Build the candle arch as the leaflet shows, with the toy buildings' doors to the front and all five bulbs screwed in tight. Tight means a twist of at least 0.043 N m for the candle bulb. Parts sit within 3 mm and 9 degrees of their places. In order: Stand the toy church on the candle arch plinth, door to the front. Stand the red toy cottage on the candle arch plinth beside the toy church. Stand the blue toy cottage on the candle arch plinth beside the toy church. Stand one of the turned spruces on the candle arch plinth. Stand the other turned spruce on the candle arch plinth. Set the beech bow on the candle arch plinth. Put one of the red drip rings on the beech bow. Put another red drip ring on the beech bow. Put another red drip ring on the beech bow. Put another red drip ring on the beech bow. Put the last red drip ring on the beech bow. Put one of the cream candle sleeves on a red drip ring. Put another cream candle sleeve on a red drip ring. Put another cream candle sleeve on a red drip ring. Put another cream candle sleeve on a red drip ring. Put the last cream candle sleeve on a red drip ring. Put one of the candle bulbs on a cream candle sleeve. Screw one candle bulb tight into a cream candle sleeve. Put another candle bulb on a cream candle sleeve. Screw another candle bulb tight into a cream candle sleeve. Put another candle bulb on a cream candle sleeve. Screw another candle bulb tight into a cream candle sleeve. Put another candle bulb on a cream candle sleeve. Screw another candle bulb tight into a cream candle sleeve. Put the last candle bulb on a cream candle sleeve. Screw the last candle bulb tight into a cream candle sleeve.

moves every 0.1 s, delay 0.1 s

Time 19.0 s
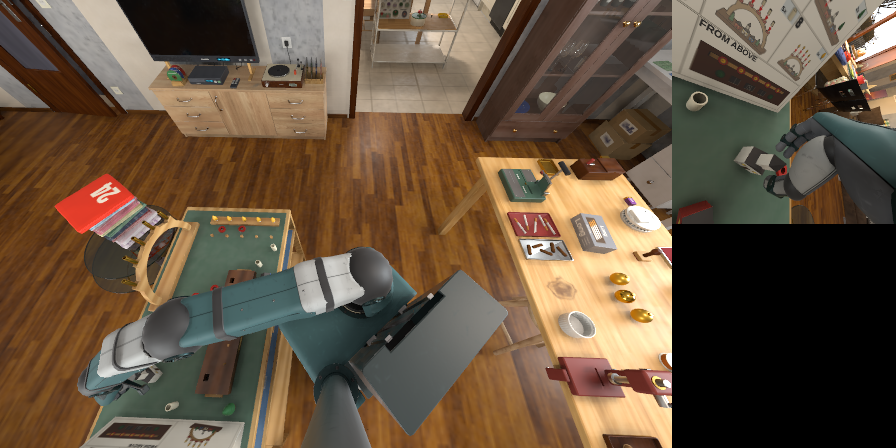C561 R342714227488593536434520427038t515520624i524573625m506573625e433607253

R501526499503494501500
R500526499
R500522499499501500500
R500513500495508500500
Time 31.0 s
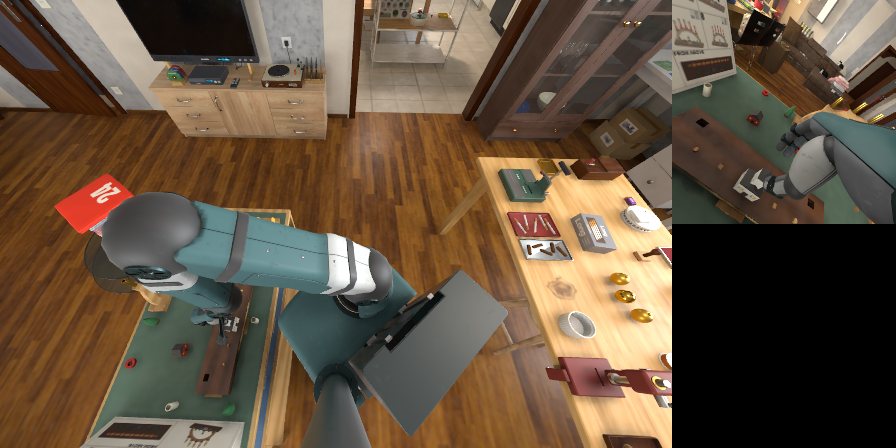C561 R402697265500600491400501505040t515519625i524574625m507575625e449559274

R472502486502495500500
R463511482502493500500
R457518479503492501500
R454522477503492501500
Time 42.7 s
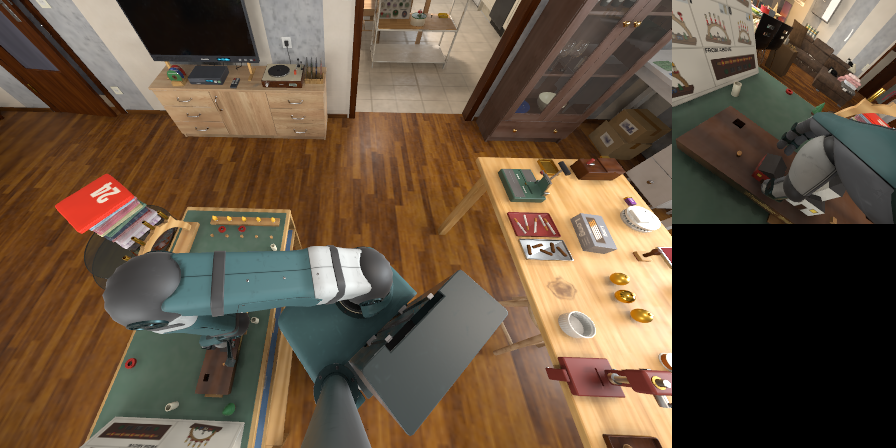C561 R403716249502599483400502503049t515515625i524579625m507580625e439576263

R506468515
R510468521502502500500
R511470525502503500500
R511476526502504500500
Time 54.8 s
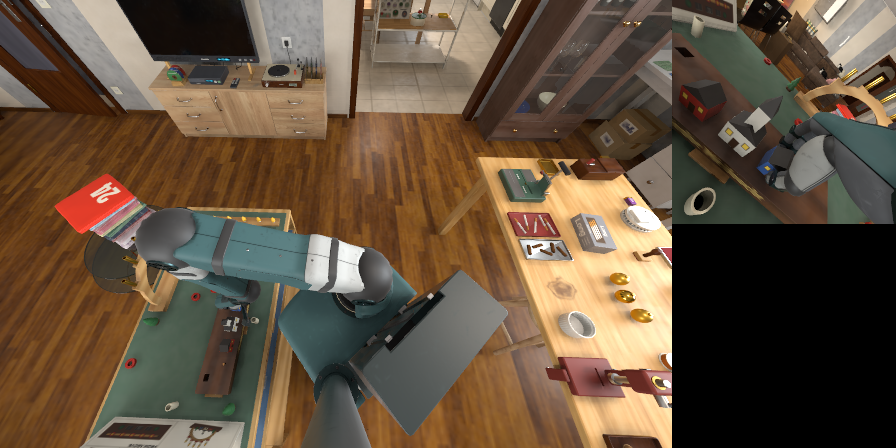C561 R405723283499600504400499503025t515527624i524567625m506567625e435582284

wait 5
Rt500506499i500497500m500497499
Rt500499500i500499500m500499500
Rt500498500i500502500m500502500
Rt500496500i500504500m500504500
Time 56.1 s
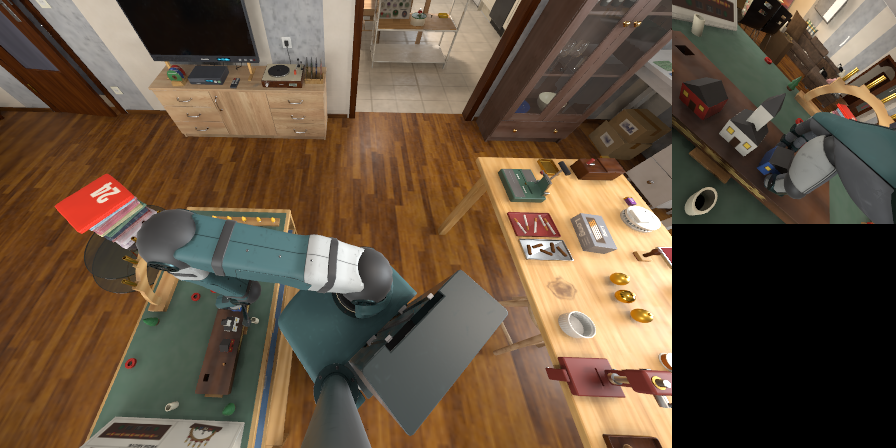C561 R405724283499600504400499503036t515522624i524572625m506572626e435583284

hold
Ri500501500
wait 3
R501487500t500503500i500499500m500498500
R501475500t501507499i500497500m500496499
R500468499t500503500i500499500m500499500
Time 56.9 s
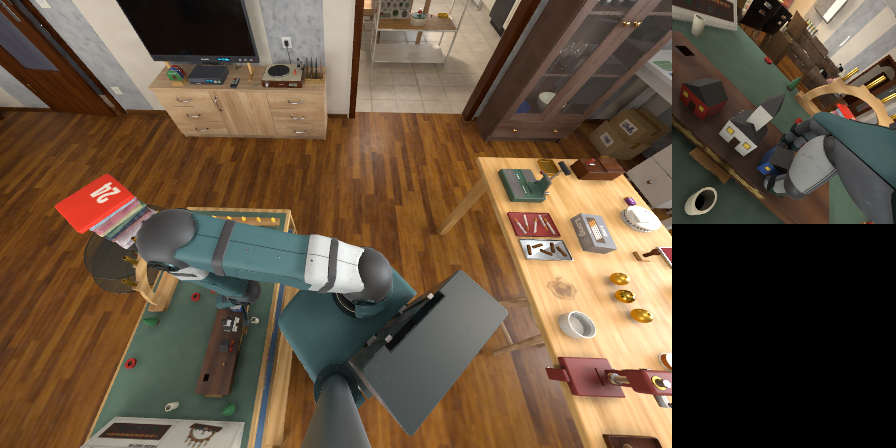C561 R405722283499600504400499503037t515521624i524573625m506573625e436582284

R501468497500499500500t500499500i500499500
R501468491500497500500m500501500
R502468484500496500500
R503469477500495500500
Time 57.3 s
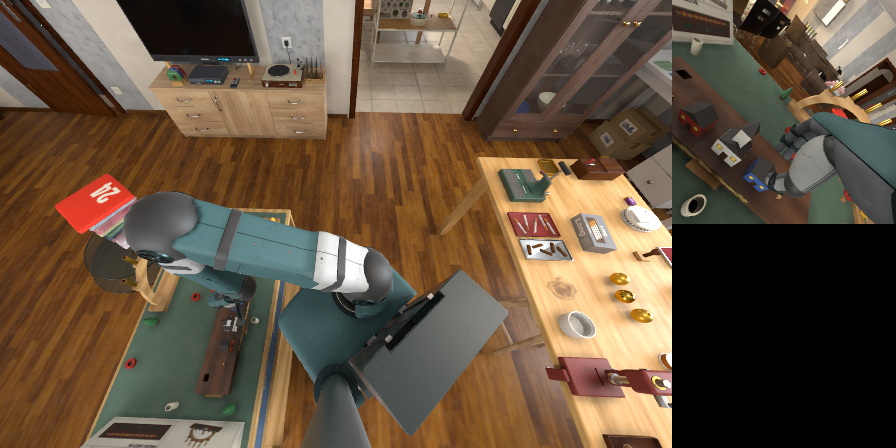C561 R405709281499600504400499501033t515523624i524571625m506571625e442569282

R504472474500494500500
R504478474500494500500
R503486475499494499500
R503494473499494499500
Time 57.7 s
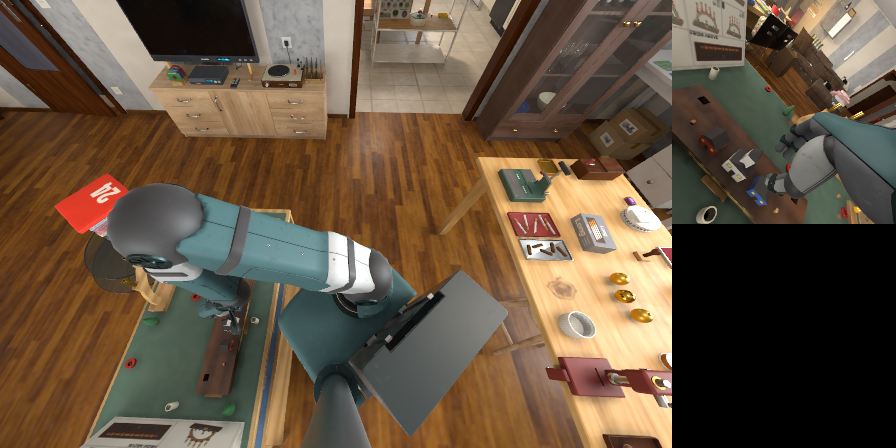C561 R406698272498600504400498493034t515523624i524571625m506571625e450558276

R504501469499492500500
R506506460499490500500
R507509452499488499500
R507510447499487499500
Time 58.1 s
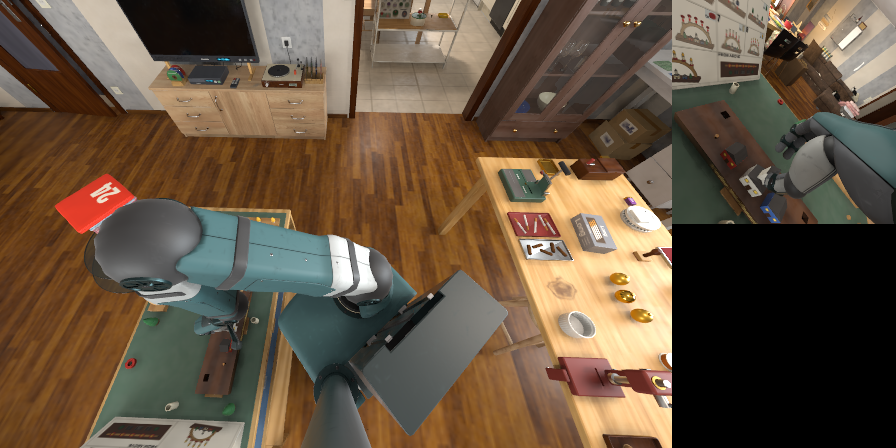C561 R408697259498600503402499482034t515523624i524571625m506571625e451558268

R508510444499487500500
R508511443499487500500
R509511443499488499500
R509511444499488499500
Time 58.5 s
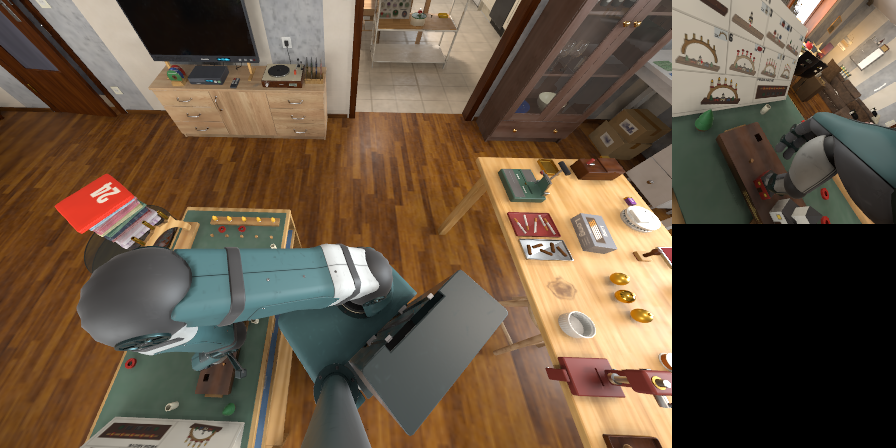C561 R411702238498600502407499464034t515523624i524571625m506571625e451562255

R508510445499489500500
R508510451499490500500
R507509457499492499500
R506510466499494499500
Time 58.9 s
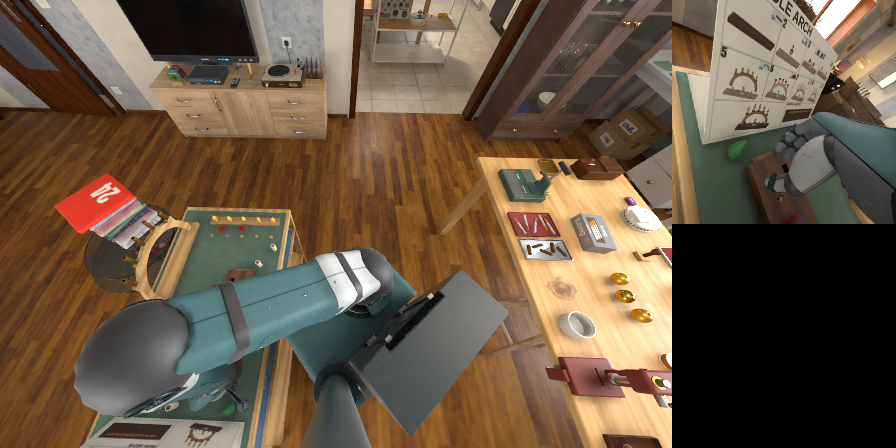C561 R413706216499600501414500449034t515523624i524571625m506571625e452567243

R505512474499495500500
R503514485
R502513492
R501508497
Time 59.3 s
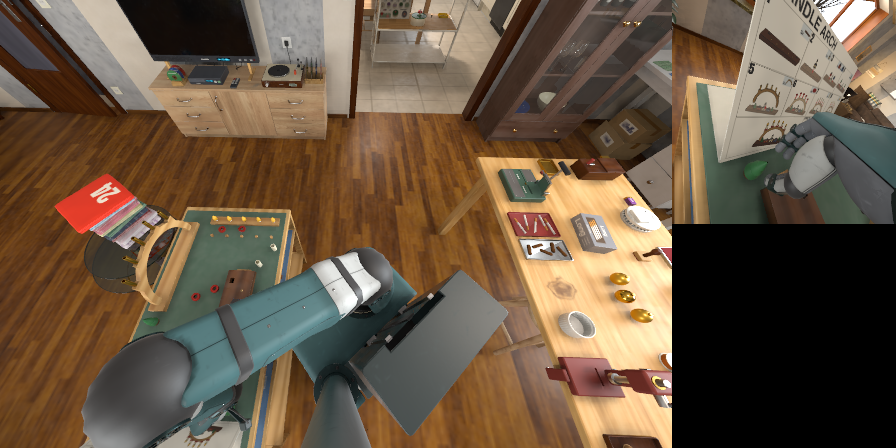C561 R415711206500600500418500443034t515523624i524571625m506571625e453572236

R501503499
R501500500500500500500
hold
hold
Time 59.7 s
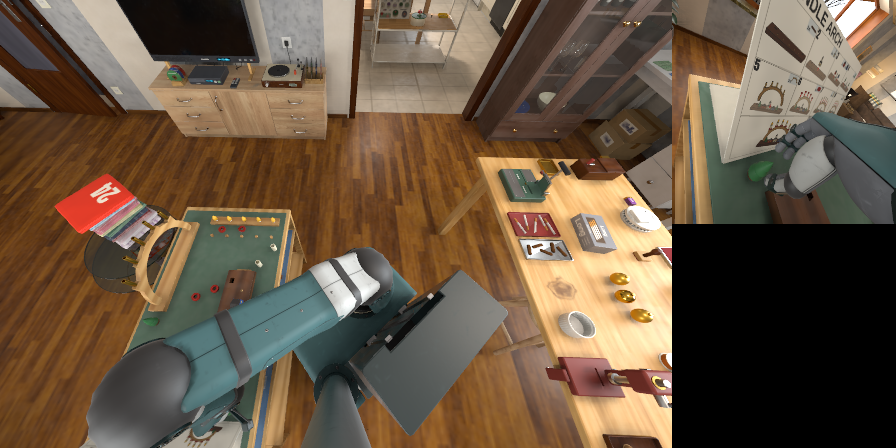C561 R415713205500600500418500443034t515523624i524571625m506571625e452574235

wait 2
R497509498
R494518497
R494523497
R496522498
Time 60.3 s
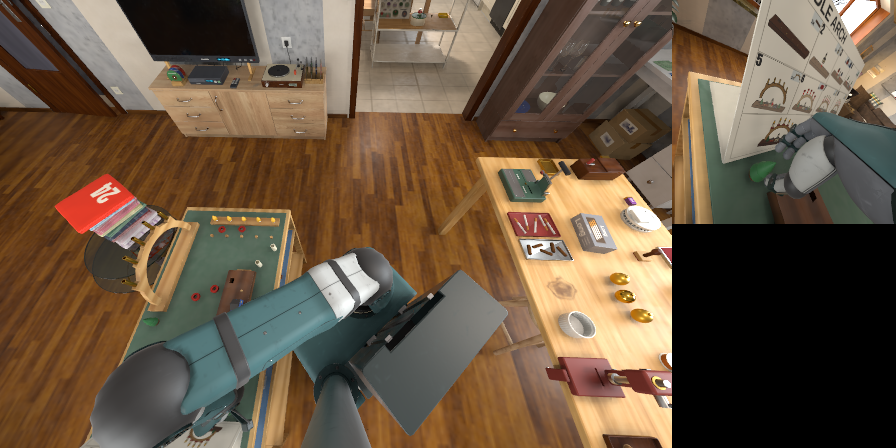C561 R414717204500600500418500443034t515523624i524571625m506571625e451578234

R499522499
R500522500
R500518500
R500513501
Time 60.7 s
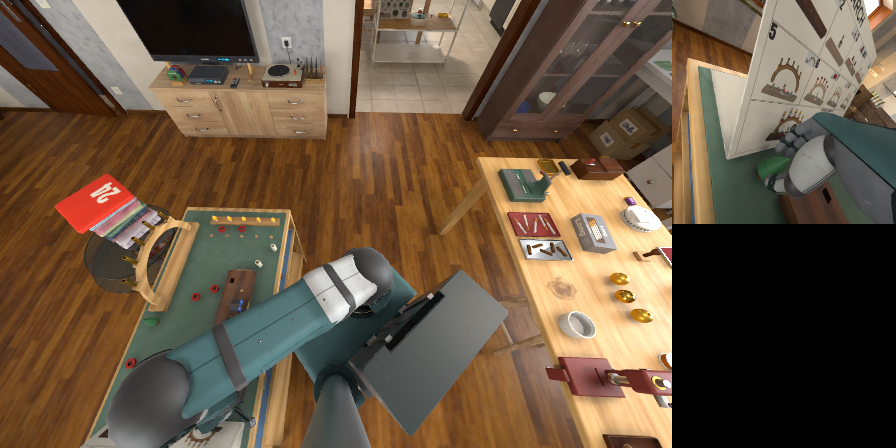C561 R413726204500600500418500443034t515523624i524571625m506571625e448586232

R501507501
hold
hold
hold
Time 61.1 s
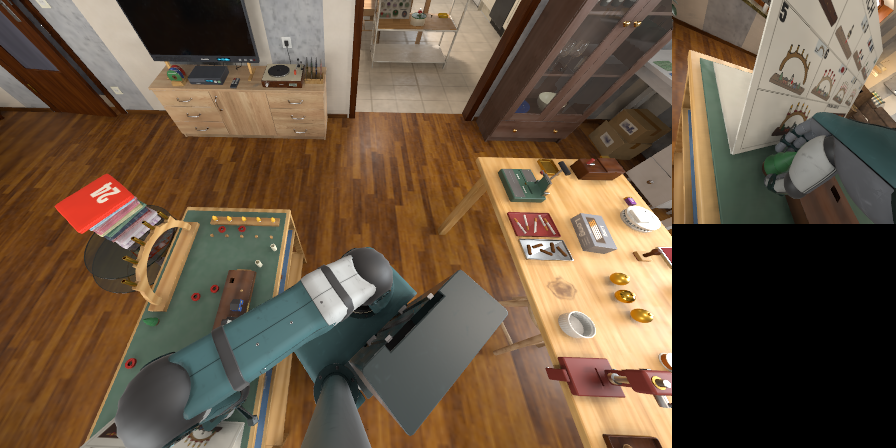C561 R413730204500600500418500443034t515523624i524571625m506571625e447590231

Rt500505500i500496500m500496500
hold
Ri500495500m500496500
Rt500504500i500495500m500495500
Rt500504500i500496500
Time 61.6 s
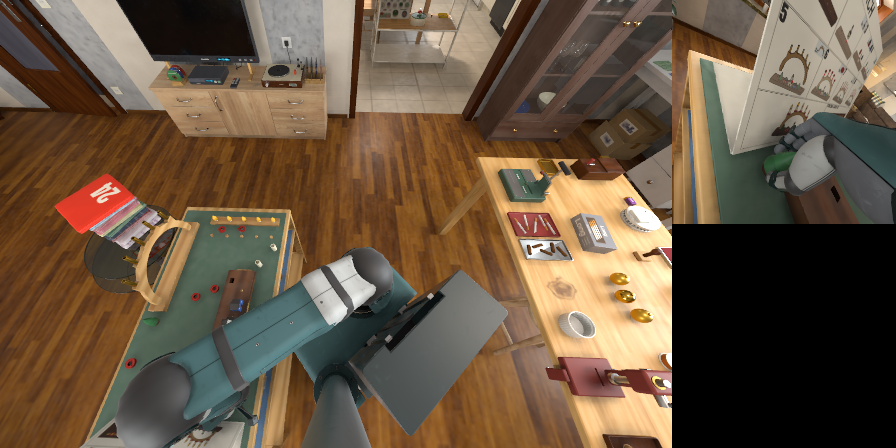C561 R413729204500600500418500443024t515527624i524566625m506567625e447590231

Rt500504500i500495500m500495500
Rt500499500i500495500m500495500
Rt500501500i500499500m500499500
Rt500507498i499499499m500499499
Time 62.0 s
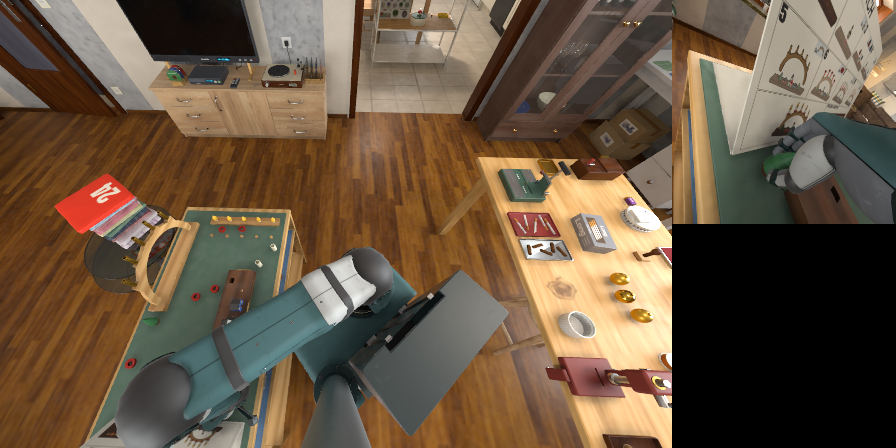C561 R413729204500600500418500443019t515528625i524562626m506562626e447590231

Rt501512497i499498499m500498498
Ri499497499m500497498
Rt501510497i499495498m500495498
hold
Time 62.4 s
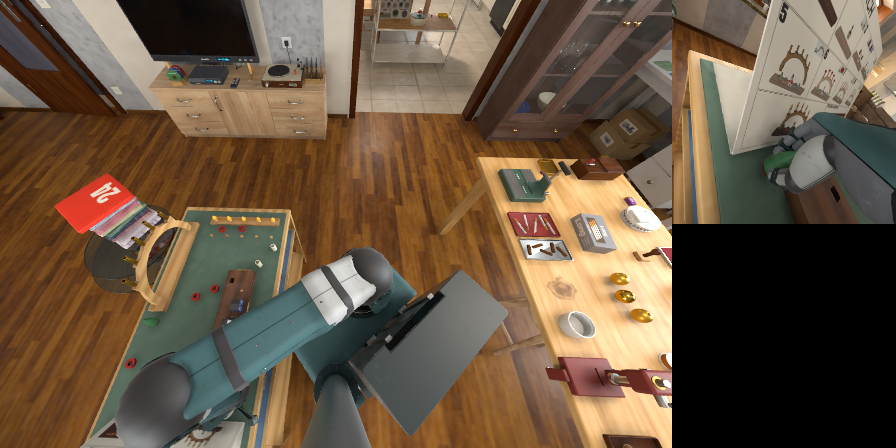C561 R413729204500600500418500443017t515531624i524563625m506563625e447590231

Rt501509498
hold
R500495501
R499485502
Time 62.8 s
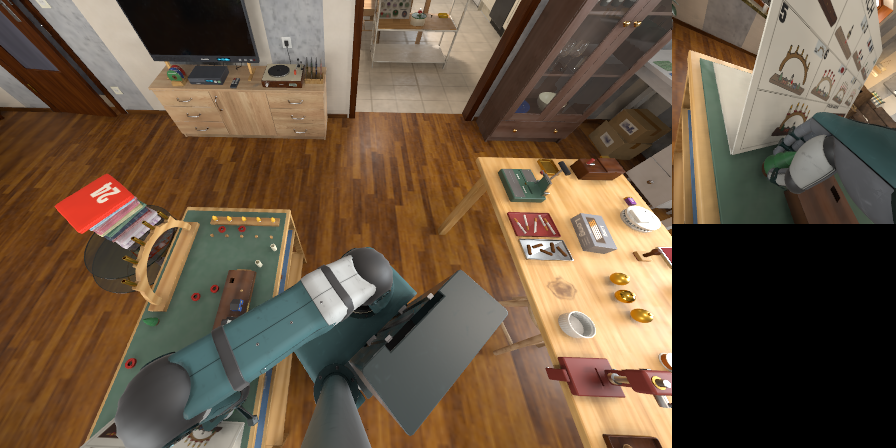C561 R413729204500600500418500443017t515531624i523562625m506563625e447590231

R498478506500502500500
R496477512500503500500
R493480521500505500500
R490483530500507500500
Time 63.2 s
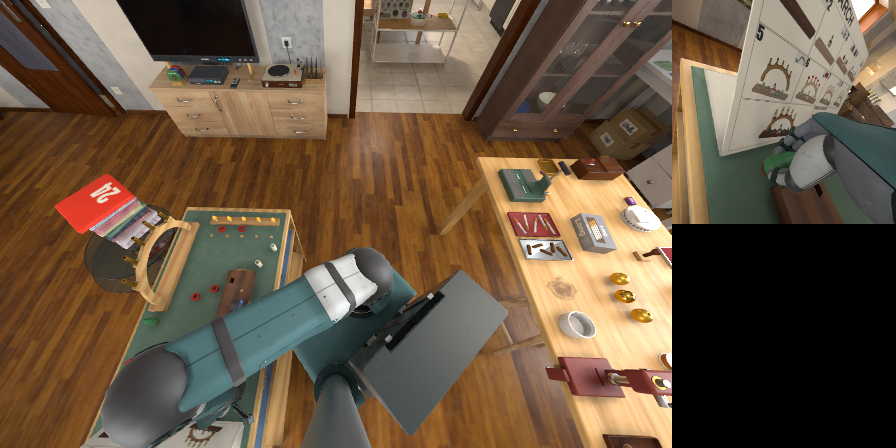C561 R412721207500600500416500446016t515531624i523562625m506563625e448583234

R488486538500509500500
R487488542500510500500
R487492541500510500500
R487496537501509500500
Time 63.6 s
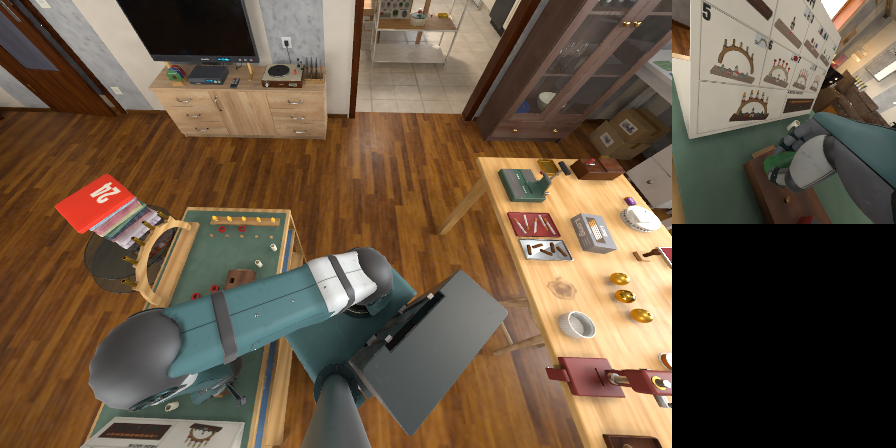C561 R408715222500600499410499457016t515531624i523562625m506563625e446577243

R490500530501507500500
R492504523500505500500
R495508516500504500500
R497511508
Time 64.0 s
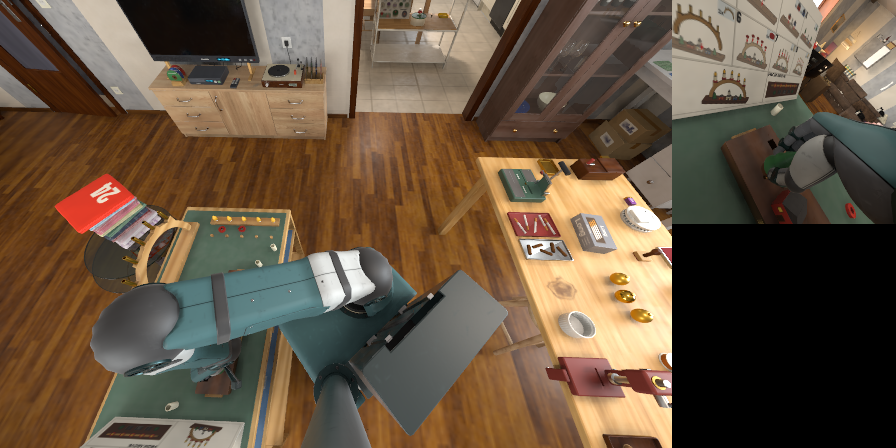C561 R404716233500600500406500466016t515531624i523562625m506563625e443576251

R499510504
hold
R500501501
hold
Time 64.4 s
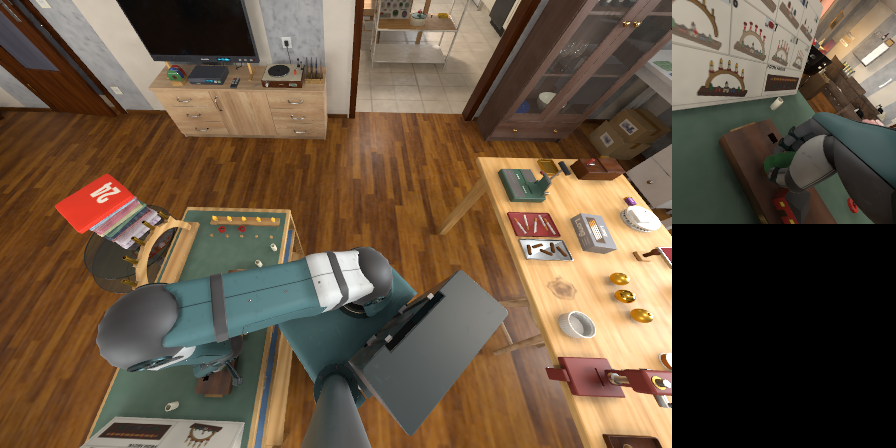C561 R403719234500600500406500467016t515531624i523562625m506563625e441579252

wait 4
R500500500500500501500
R500500501499500504500
R501501502499500504500
R501504502t500509497i500496499m500495498
R500505501
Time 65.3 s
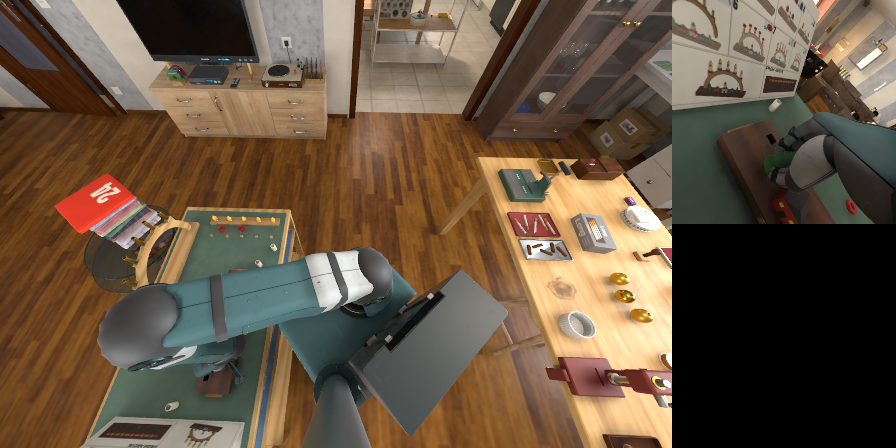C561 R403719235496600499406496467016t515531624i523562625m506563625e440580252

R500505500
R500505500
R500505500
R500504500
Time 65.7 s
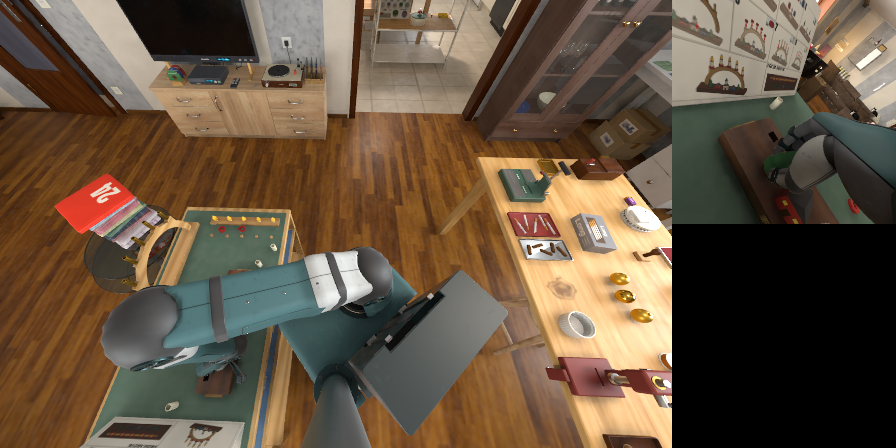C561 R403722235496600499406496467016t515531624i524562625m506563625e440582252

hold
hold
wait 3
Rt500505499i500499500m500497499
Rt500499500i500499500m500499500
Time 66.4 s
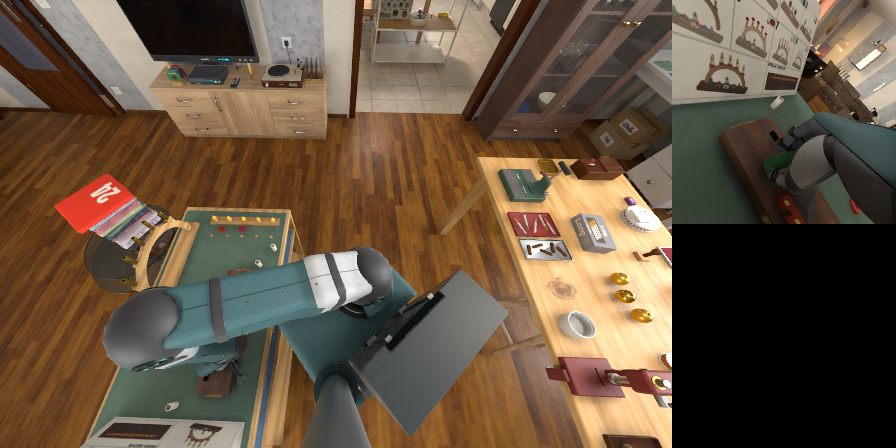C561 R403722235496600499406496467016t515531624i524562625m506563625e439583251

Rt500498500i500502500m500502500
Rt500496500i500504500m500505500
Rt500494500i500508500m500508500
Rt500494500
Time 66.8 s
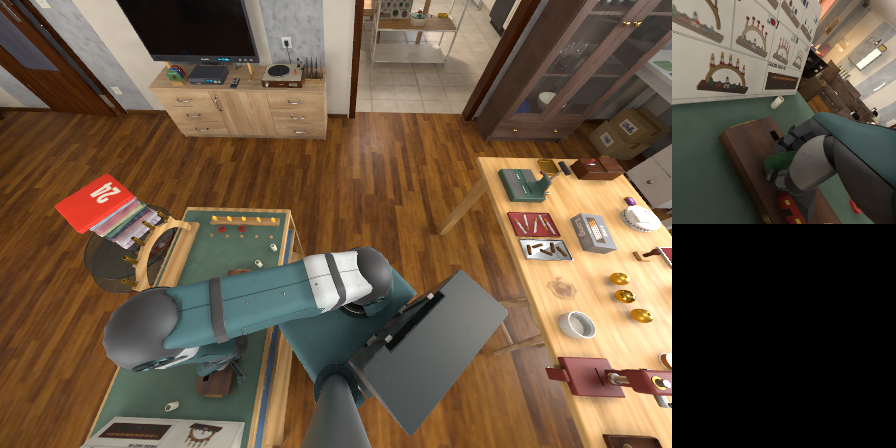C561 R403723235496600499406496467023t515528624i524565625m506566625e439583251

hold
hold
hold
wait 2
R500488500
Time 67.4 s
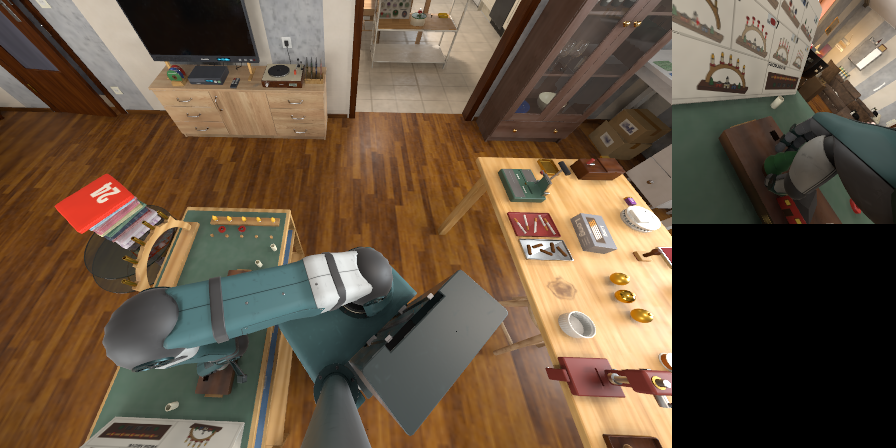C561 R403723235496600499406496467033t515523624i524570625m506571625e439583251

R500476500
R500470500
R500472500
R496477502
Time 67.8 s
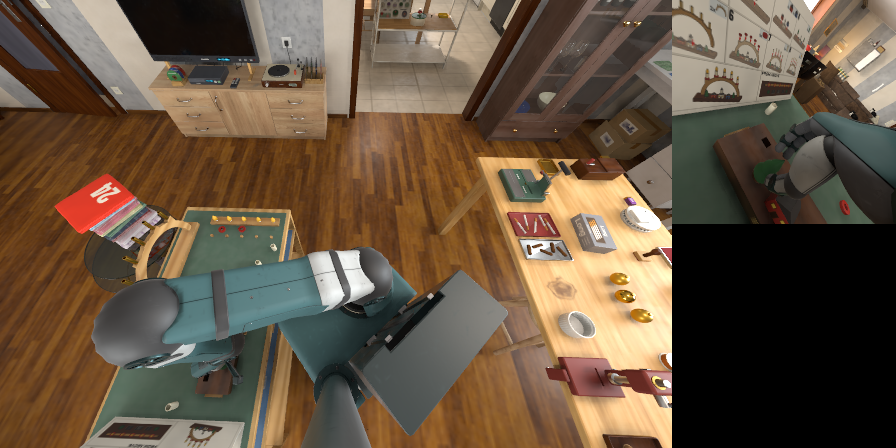C561 R403713235496600499406496467033t515523624i524570625m506571625e442576252

R491483504501500500500
R482489508502500501500
R472493511503500501500
R461496515504500501500
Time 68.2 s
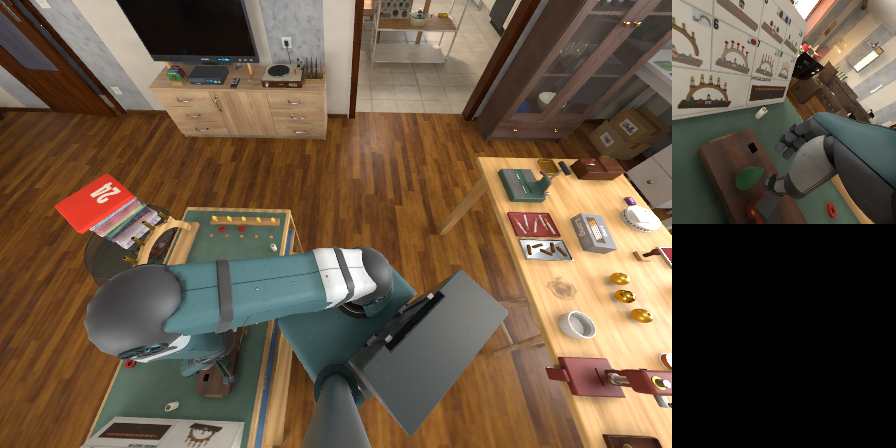C561 R398707237495600501406495467033t515523624i524570625m506571625e445570255

R454499519506499501500
R450501521506499501500
R449501522506499502500
R449501522506498502500
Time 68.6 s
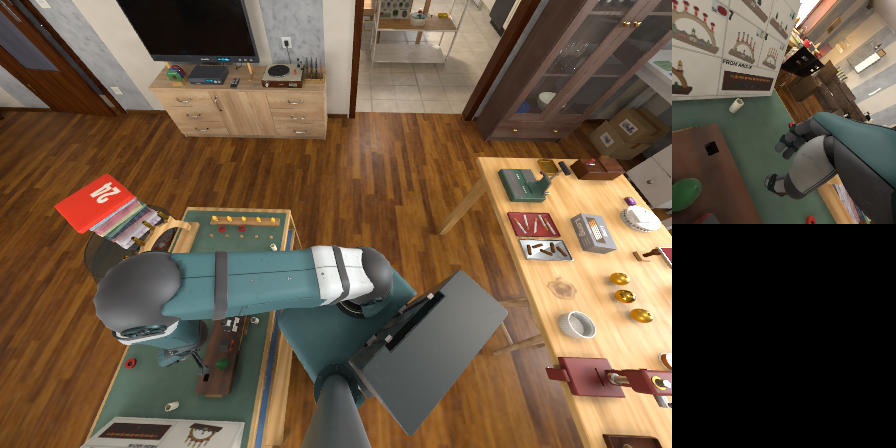C561 R379707245494599508406497466033t515523624i524570625m506571625e442573260

R449501522507497502500
R449502522507497502500
R449502522506497502500
R449502522506497502500
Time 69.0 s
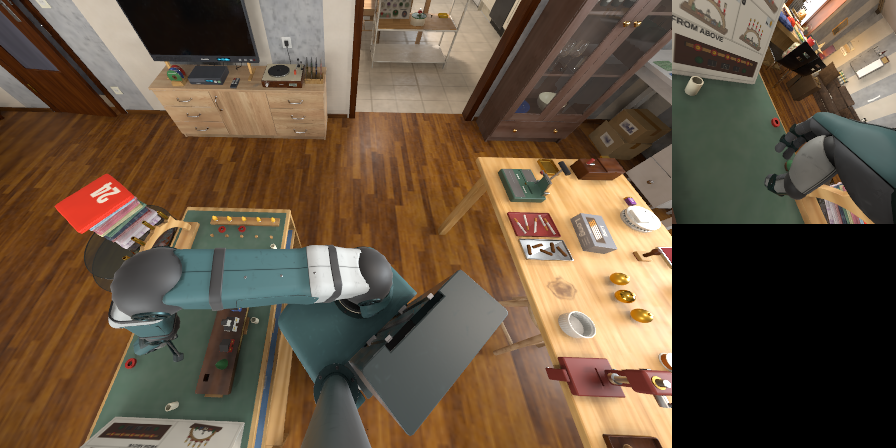C561 R358708254492598517408499462033t515523624i524570625m506571625e437581266

R451501520506496503500
R456502518506496503500
R462503516505497503500
R470505513504498502500
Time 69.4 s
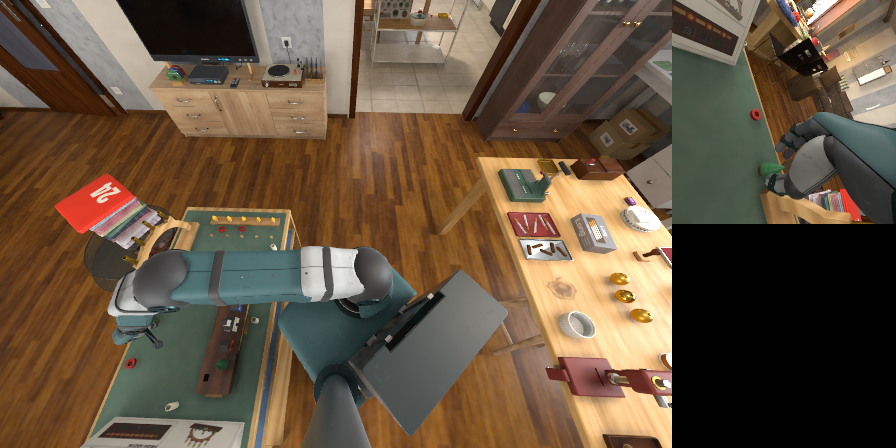C561 R339708262488596525410500457033t515523624i524570625m506571625e432593270

R478508509503498502500
R487511505
R494512503501499501500
R498508502
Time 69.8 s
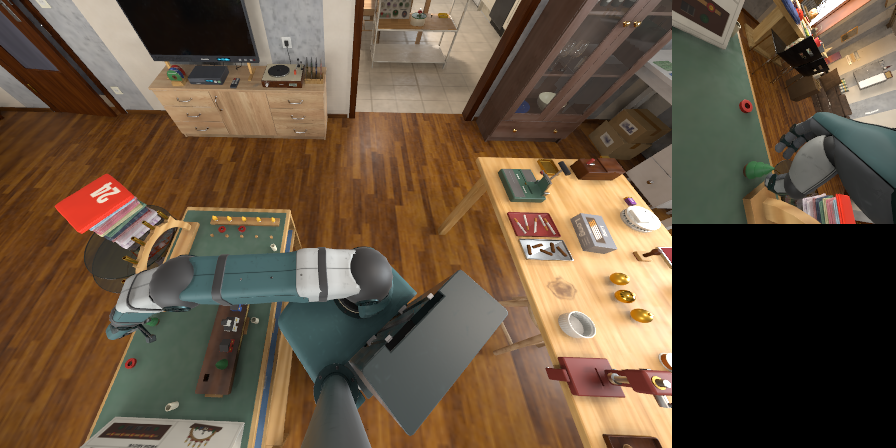C561 R330712265486595528411500455033t515523624i524570625m506571625e430604272

hold
R500500500
hold
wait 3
R499500501497504499500
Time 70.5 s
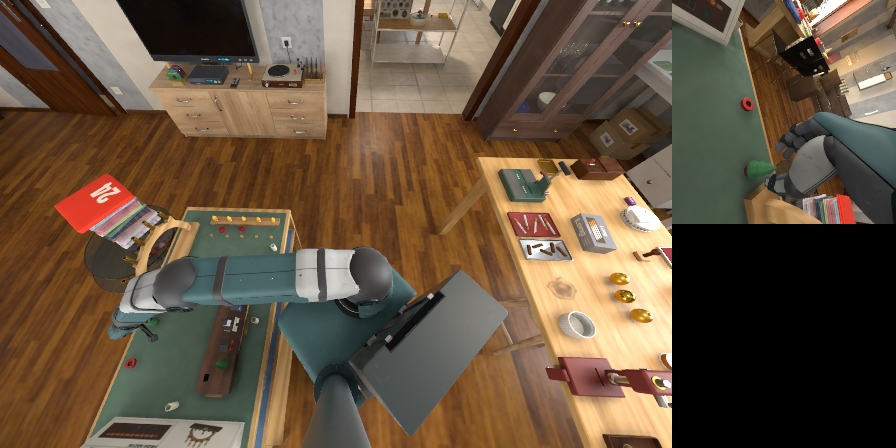C561 R330713266486595529411500455033t515523624i524570625m506571625e430606272

R497501502493509497500
R495501504491513496500
R495501505490514496500
R496502505489515497500
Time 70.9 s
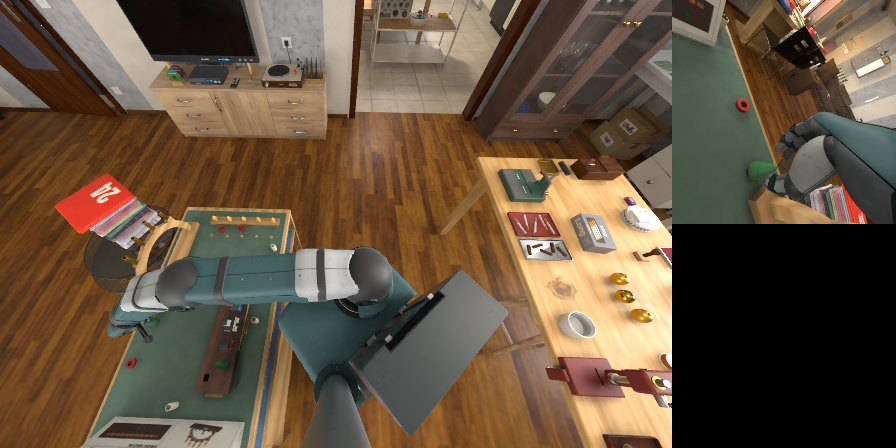C561 R329714266492597522407500464033t515523624i524570625m506571625e429609273

R496502504489516497500
R495503504489516498500
R495503505489516499500
R496504505489516500500
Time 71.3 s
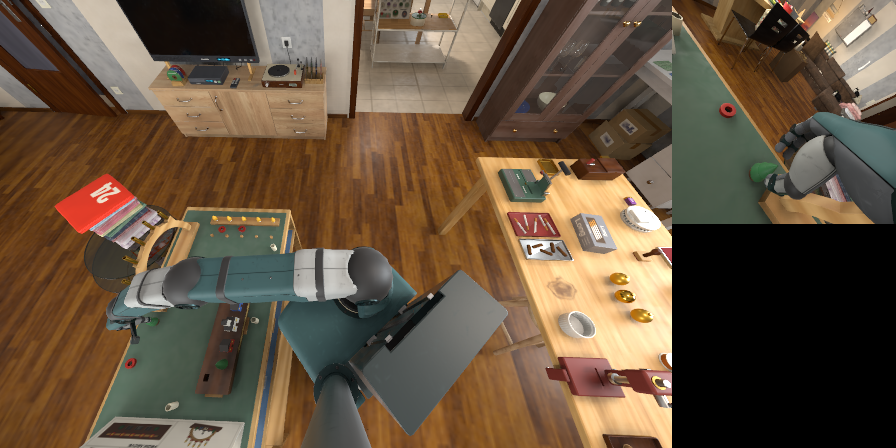C561 R327715267499600508401500486033t515523624i524570625m506571625e429613274

R496504505489516500500
R497506505490514500500
R497506504491512501500
R498509503493509501500
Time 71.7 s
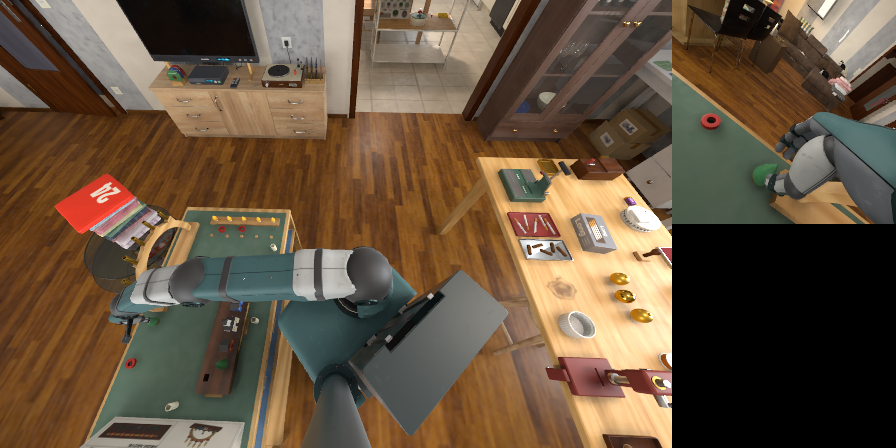C561 R326717269500600492400500508033t515523624i524570625m506571625e429617276

R499513502495507501500
R499519502
R500524501
R500523500
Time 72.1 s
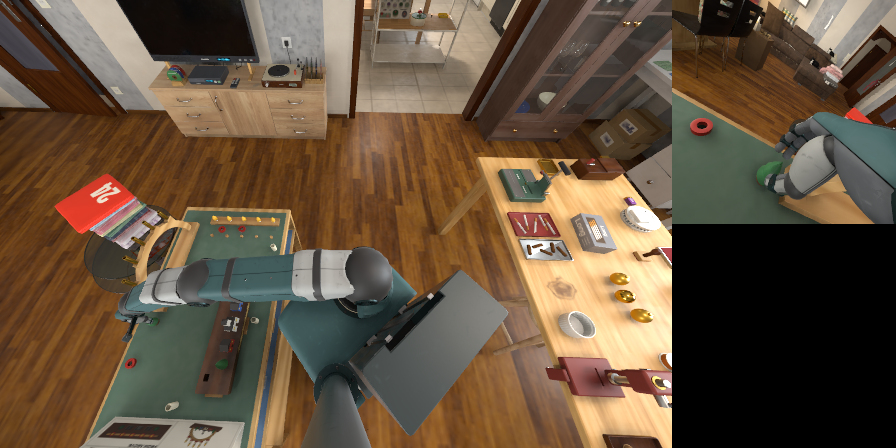C561 R325722269497599485402500519033t515523624i524570625m506571625e429623277

R500518500
R500510500
hold
hold
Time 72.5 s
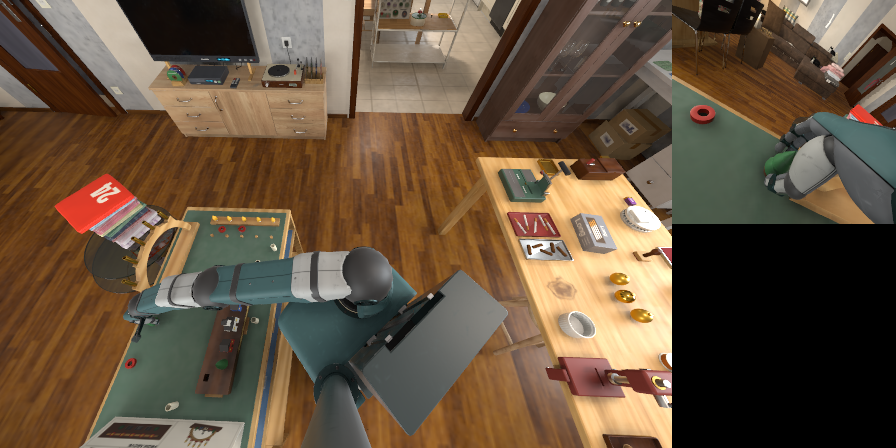C561 R325730269498599485402500518033t515523624i524570625m506571625e431633277

hold
Rt500504500i499496500m500496500
R501500501
Rt500504500m500496500
Rt500503500i500496500m500496500
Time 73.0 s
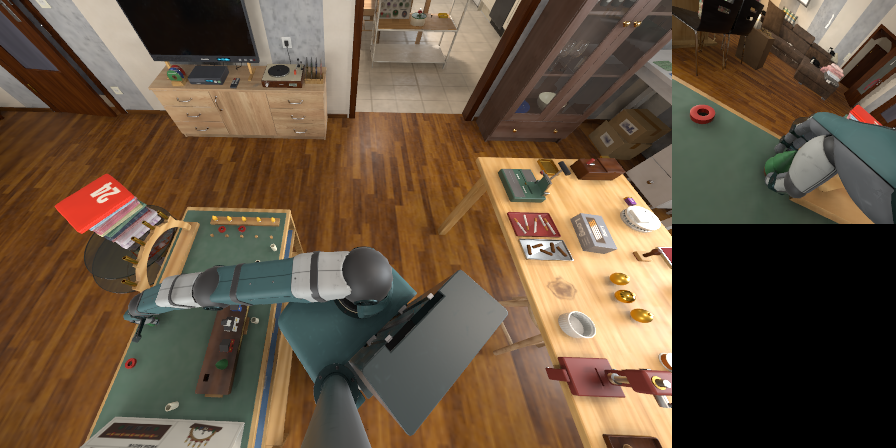C561 R325730269497599485402500518028t515525624i524568625m506568625e431633277

Rt500503500m500496500
Rt500503500i500497500m500496500
Rt500503500i500496500m500496500
Rt500499500m500501500
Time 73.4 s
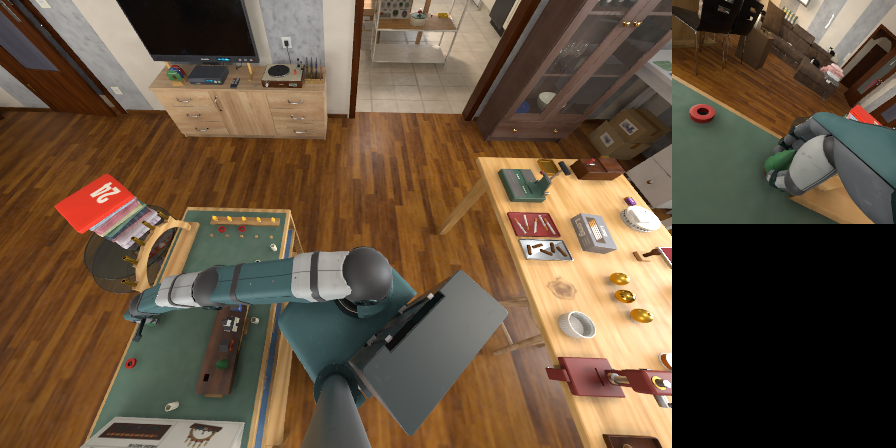C561 R325730270497599485402500518021t515528624i524564625m506564625e431632277

Ri500496500m500501500
Rt500503500i500501500m500498500
Rt501508499i500499500m500496499
Rt501507499
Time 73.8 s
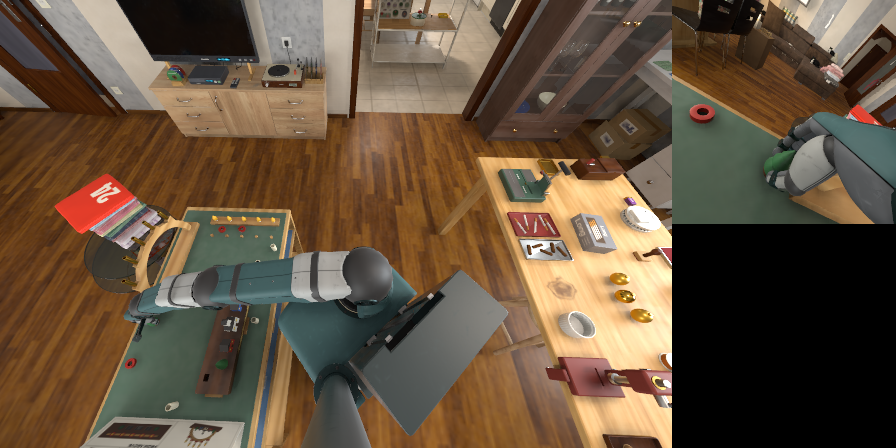C561 R325730270497599485402500518020t515527624i524561625m506564625e431632277

hold
Rt500507498i499497498m500496498
R502494500
R504487501t500508498i499496499m500495498
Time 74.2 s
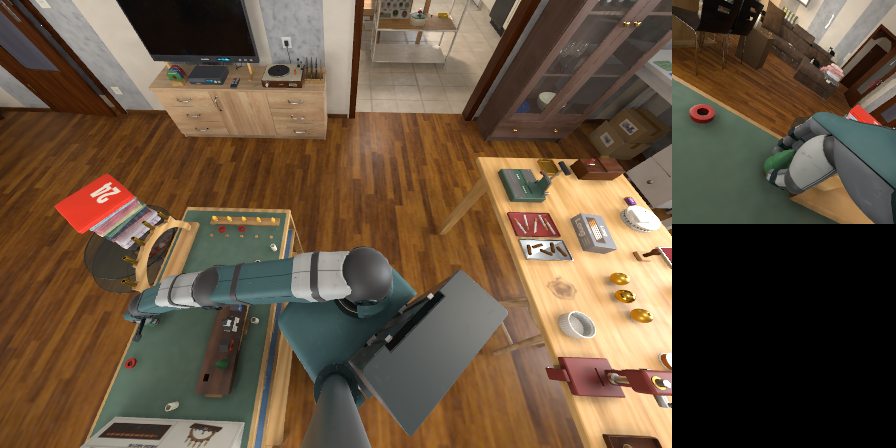C561 R325730270497599485402500518018t515529624i524562625m507563625e431632277

R510483504500501500500
R518485507
R530487511500502500500
R541490514500502500500t501508498m499496499
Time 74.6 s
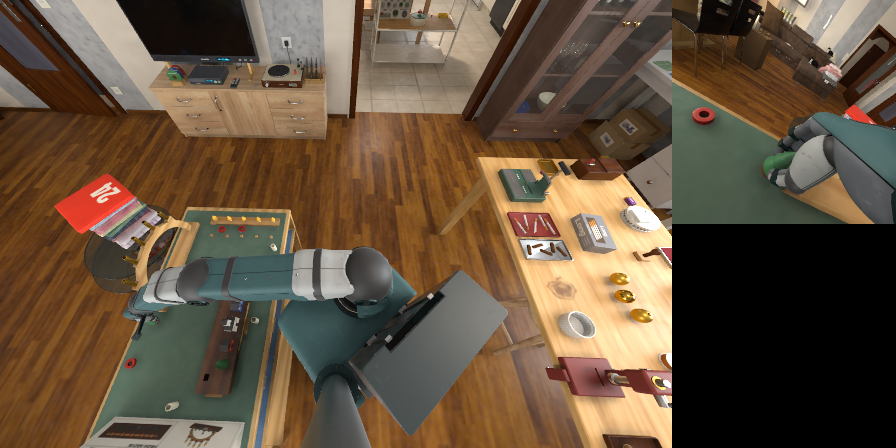C561 R329724271497599485402500519017t515530624i523561625m507562625e429618277

R549492517500503499500t501509498
R552493518500503499500t501510498i500495499m500495499
R553493519500504499500
R554494519500504499500i499495498
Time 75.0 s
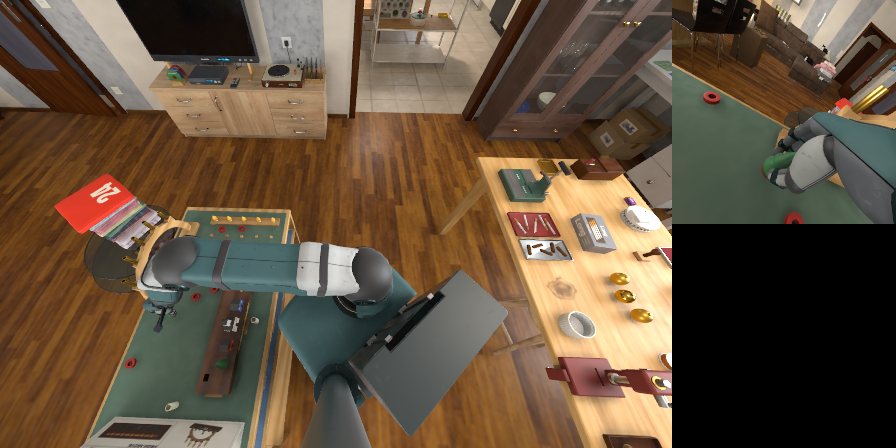C561 R348720277496599485403499523016t515531624i524561625m506562625e431598280

R554494519500504499500t501510497
R554494519500504499500
R553494519500504499500
R553495519500505499500
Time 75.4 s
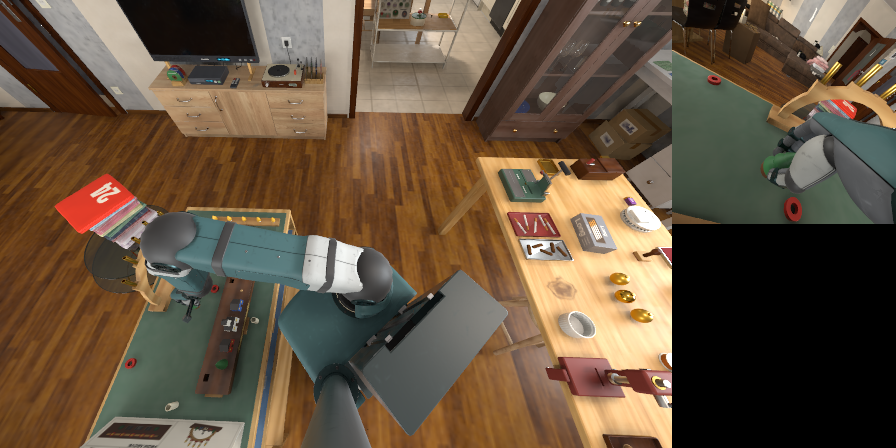C561 R370718285495599485404499529016t515531624i524561625m507562626e434585285

R552495519500505499500
R549495518500505499500
R543496515500505499500
R537498514500505499500
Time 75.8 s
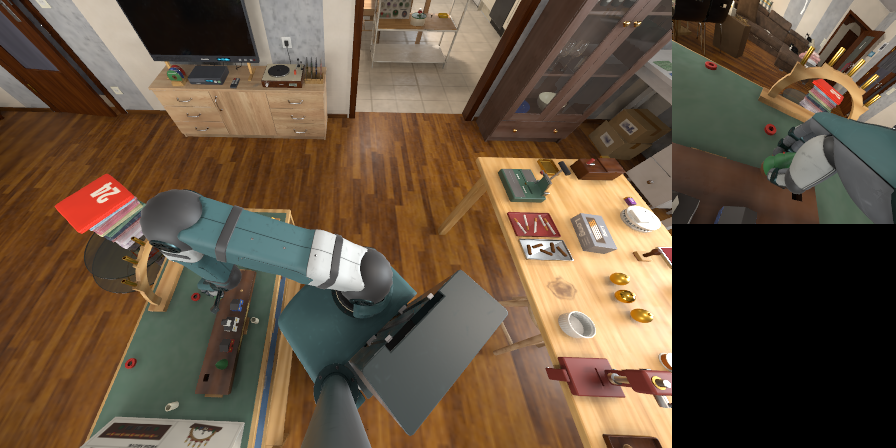C561 R391715292494599486406499535016t515531624i524561625m507562626e438577290

R529502511500504499500
R522506508
R513511505500502500500
R506513503500501500500
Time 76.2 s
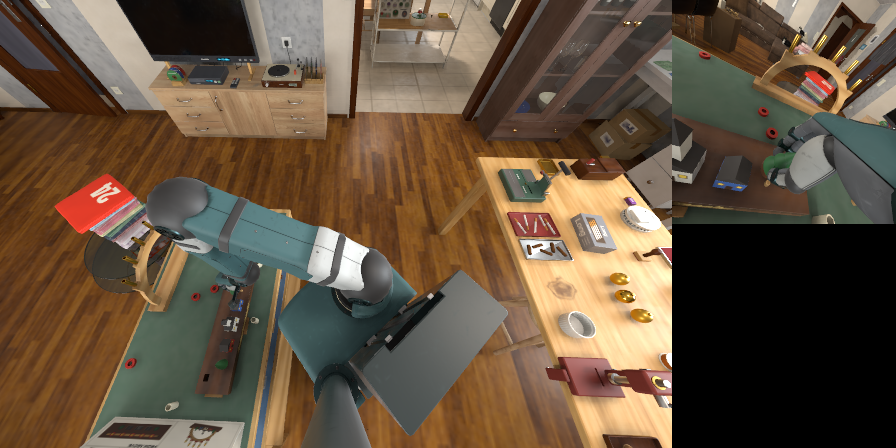C561 R403716296494599486409500540016t515531624i524561625m507562626e440576294

R501510502
hold
Rm499494498
R501500500
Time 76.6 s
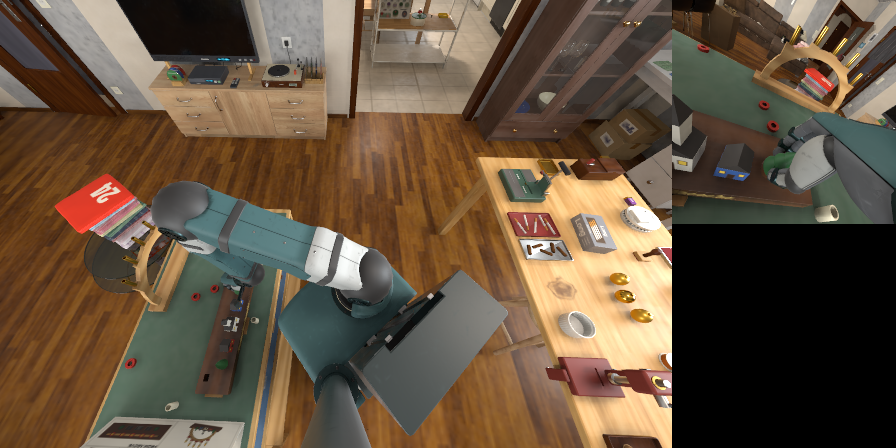C561 R405719297494599486409500541016t515531624i524561625m507562626e438580295

hold
hold
hold
R500500500501498499500
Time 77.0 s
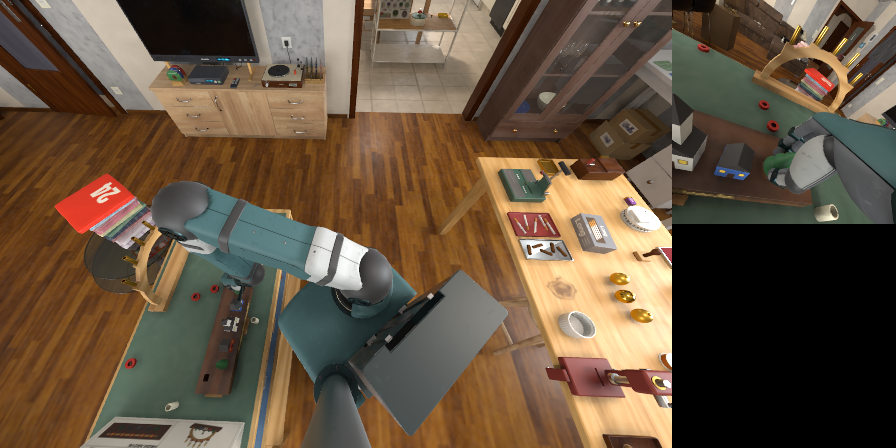C561 R405719297494599486409500541016t515531624i524561625m506562626e438580295

R500500500503495498500
R500501499504494497500
R500501499504494497500
R500501500503494497500
